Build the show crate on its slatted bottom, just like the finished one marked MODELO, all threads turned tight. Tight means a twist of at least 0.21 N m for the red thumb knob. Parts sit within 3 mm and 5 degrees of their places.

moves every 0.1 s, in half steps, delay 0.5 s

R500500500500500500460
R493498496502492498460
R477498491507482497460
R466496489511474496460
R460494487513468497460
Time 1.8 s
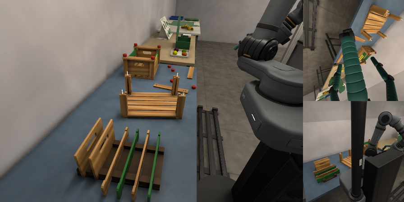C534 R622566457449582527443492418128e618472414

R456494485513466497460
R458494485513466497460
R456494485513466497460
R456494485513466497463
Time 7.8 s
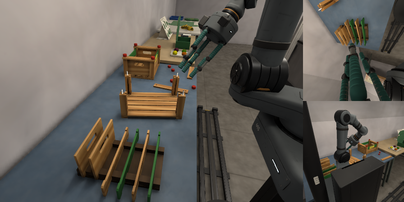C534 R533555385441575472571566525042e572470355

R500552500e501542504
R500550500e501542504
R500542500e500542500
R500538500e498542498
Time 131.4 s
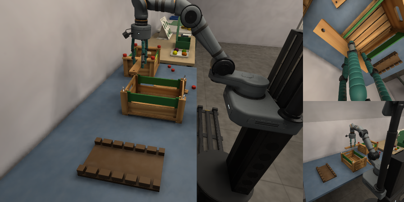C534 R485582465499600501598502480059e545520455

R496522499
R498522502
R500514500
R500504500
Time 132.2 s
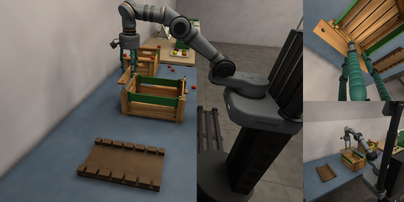C534 R474592454498600502598502483059e532530446

R501526506
R500520502
R501516496
R500516498
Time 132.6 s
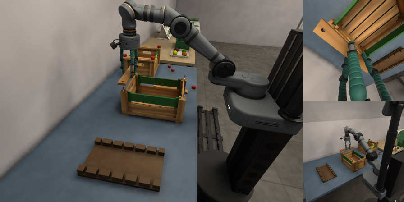C534 R474593454499600501598502482059e532530446

hold
hold
R500498500
hold
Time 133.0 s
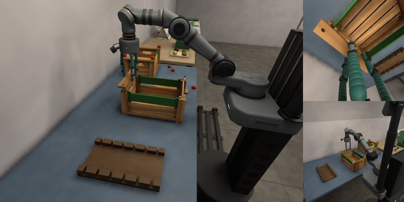C534 R474598454500600501598500481059e532531447

R500502500
R500508500
R500516500
R500520500
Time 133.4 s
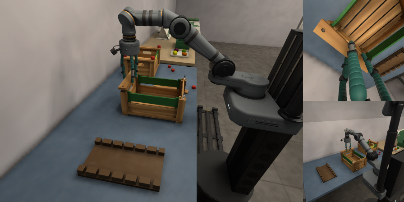C534 R474599454500600500598500481059e532531447

R500516500
R500510500
R500502500
hold
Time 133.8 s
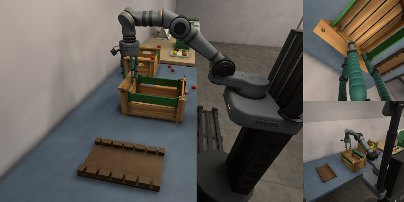C534 R474600454500600500598500481059e532531447

hold
R500502500500502500515
hold
hold
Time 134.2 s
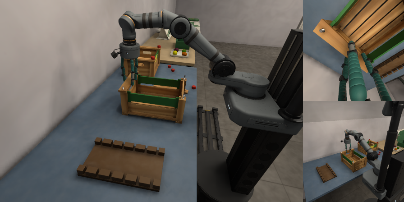C534 R474603454500600500598500481059e532531447

hold
hold
hold
R500484500500500500510
R500458500
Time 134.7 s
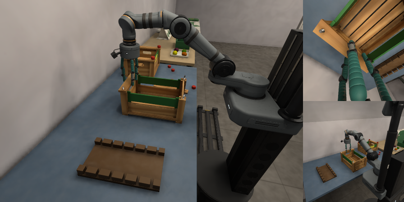C534 R474603454500600500598500480065e532531447

R512444509500492500500
R535452526500482500500
R556468545500472500500
R569486552500466500500
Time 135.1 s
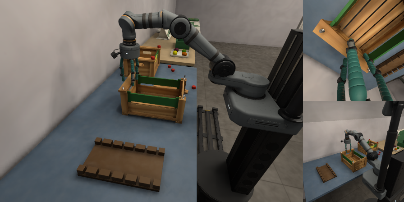C534 R474603454500600500598500480074e532531447

R570498554500464498500
R571504552500464498500
R570506554500464500500
R572506554500464500500
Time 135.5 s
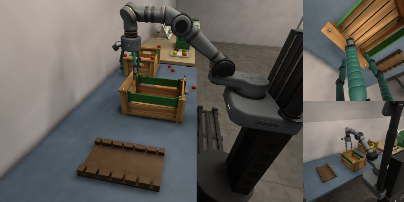C534 R479593458499600501599501489084e539524450

R572506554500464498500
R570508554500466498500
R569510552498466498500
R570512554500464498500
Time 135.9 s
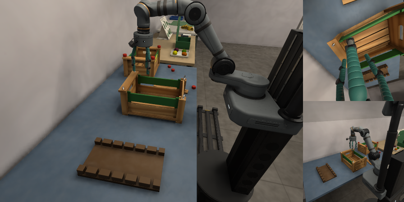C534 R494592470499600501598501517084e554514458

R570516554500464500500
R569522552500464500500
R565530549500464498500
R561540548500464498500
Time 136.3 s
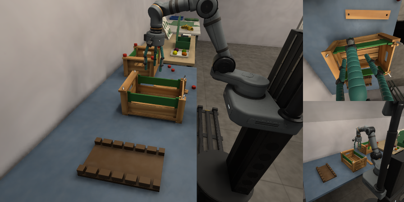C534 R510594482498600500590501544084e567509464

R554552542500464500500
R547562537500464500500
R537572528500466500500
R526580520500466500500
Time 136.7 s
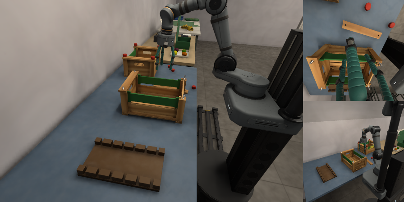C534 R523597492498600500576502564084e576507468

R514578511502470500500
R505566503502478500500
R502544500502488500500
hold
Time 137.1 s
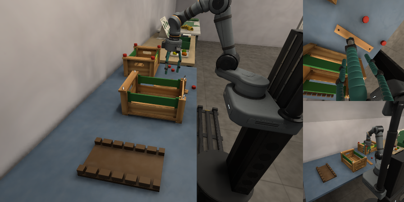C534 R537611503498600499553502585084e581509477

R500502500500500500500
hold
R500500500
R502510500
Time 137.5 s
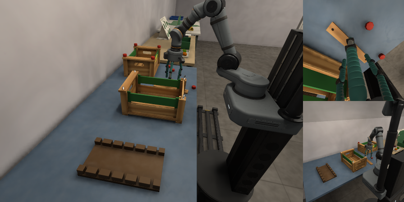C534 R539627504499600499534501594084e576513482

R506528499500502498500
R506542499501502496500e485520515
R504544501502502498500
R504540501
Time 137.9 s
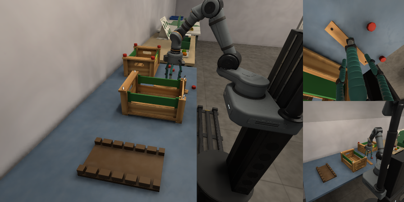C534 R539628505498600499534501594084e576513482

R502534498
R500524500
hold
hold
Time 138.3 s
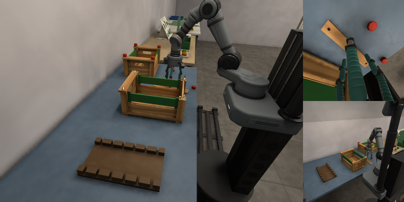C534 R540633504500600500534500594084e573515484

hold
R498500500500500500460
R498500500500500500460
R500500500500500500460
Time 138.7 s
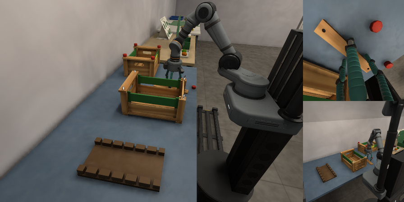C534 R541641505500600500535500594084e570519487

R502500500500500500460
R500500500500500500460
R500500500500500500460
R500500500500500500490
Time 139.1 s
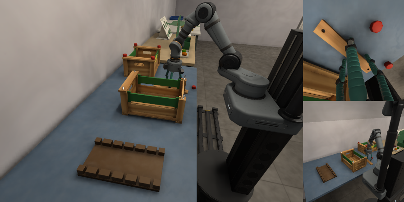C534 R541641505500600500535500594084e570519486

R500500500500500500490
R500500500500500500490
hold
hold
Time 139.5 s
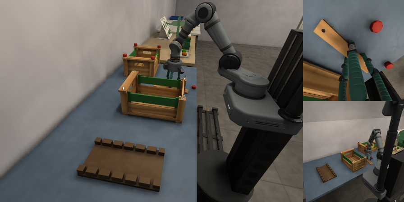C534 R541641505500600500535500594061e570519487

hold
R500476500500494500500
R500450500500488500500
R500436498500478500500
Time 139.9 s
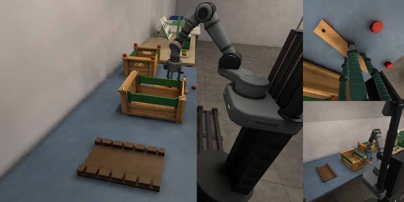C534 R541641505500600500535500594059e570519487

R500432500500470500500
R500428500498466500500
R501428496498464498500
R499428494500464498500
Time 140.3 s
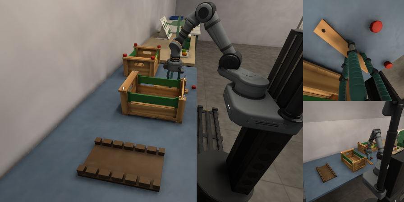C534 R541639505500600500533500594059e571518486

R499430487500464500500
R500432482498464500500
R503432478498464500500
R503436468498464500500
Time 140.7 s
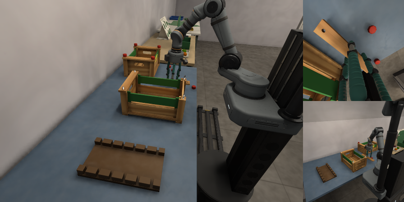C534 R541622504499600500510500600059e581510480

R502440460500464498500
R502448451500464498500
R502454445498462500500
R503462439498462500500
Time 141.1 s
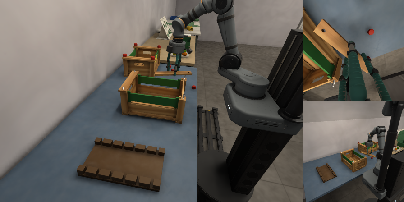C534 R541606501499600500482500598059e588506475

R504470433498464498500
R505478429498464498500
R505484429498464500500
R507490428498464500500
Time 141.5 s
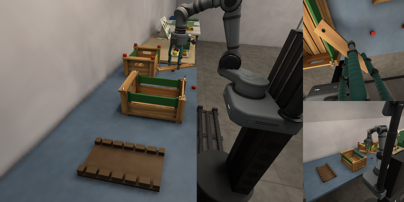C534 R542594492499600500455500589059e595504468

R507492428498464500500
R506494426498464498500
R506496426498464498500
R505498427498464500500
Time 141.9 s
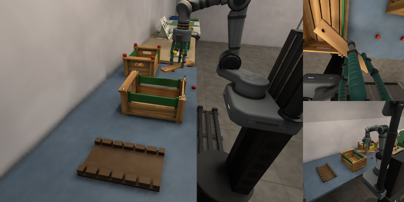C534 R543587478500600499432500573059e599502462

R505498427498466500500
R505502429498466500500
R506508436498468500500
R503514456498476500500
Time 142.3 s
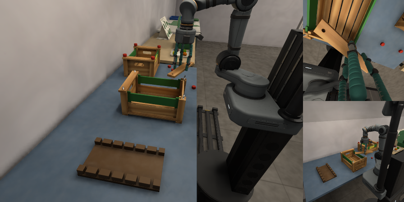C534 R544586464500600499416501555059e602502459

R501518476498484500500
R502522490
R501522496498498500500
hold
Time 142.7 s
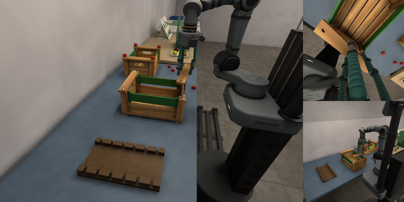C534 R546586446501600499404501527059e602502456

R500502500
hold
hold
R496514507502504500500
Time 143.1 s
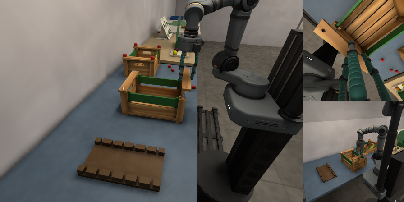C534 R546590441501600498402502517059e601502456

R495526513504506501500
R496526509
R499520504
R500518500
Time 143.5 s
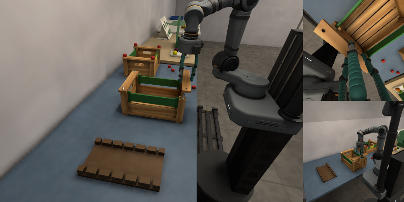C534 R546591441501600498401502517059e600502456

R500516500
R500510500
hold
R500500500
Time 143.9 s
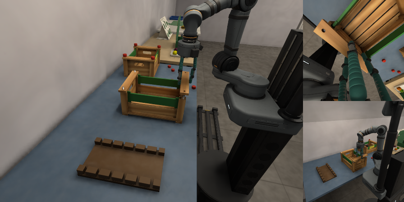C534 R545596443501600500402501520059e598502455

hold
hold
R500508500
R500516500
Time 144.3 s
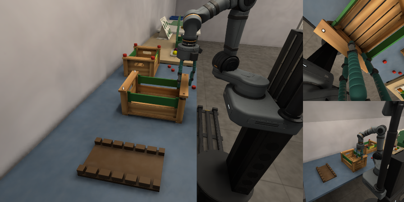C534 R546599443501600499402501520059e598502455

R500520498
R500518498
R500510500
hold
hold
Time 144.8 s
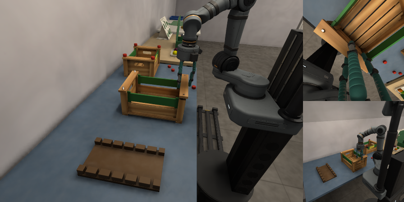C534 R546601443501600500402501520059e597502455

R500504500500500500515
hold
hold
hold
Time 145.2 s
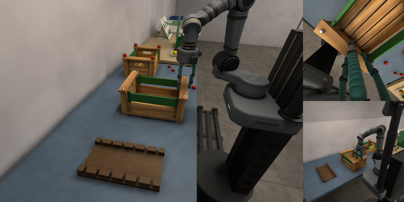C534 R546603443501600499402501520059e596502455

hold
hold
R500484502
R500454502
R499434516500498500476
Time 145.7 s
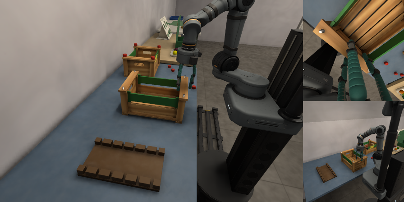C534 R546604443501600499402501520072e596502455

R499430541500496500500
R501446572
R500472596500496498500
R499494608500494498500
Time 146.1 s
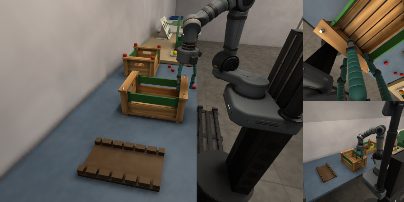C534 R546602443501600499402501520074e596502455

R499506610
R501512611502496500500
R501514611502494500500
R499516610
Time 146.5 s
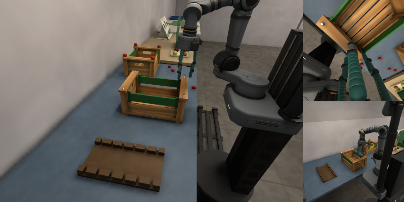C534 R545588451500600499402500518058e602502458

R499518610502496500500
R499520608504496501500
R501524609504496501500
R500530604502494500500
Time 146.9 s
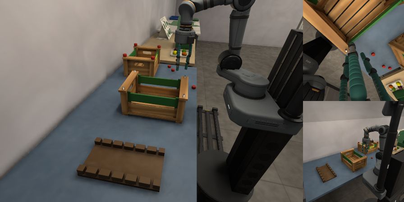C534 R545589478501600498401501514050e599503465

R499540602
R498556594502496500500
R499570584504494501500
R500582567
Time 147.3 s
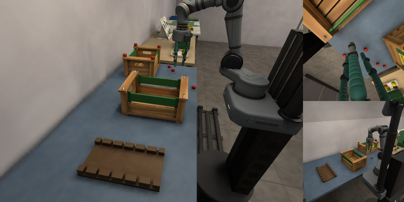C534 R545593501501600498401502511050e593506476

R500594547502496502500
R498592528502496502500e486538538
R499580514
R499552504503498503500
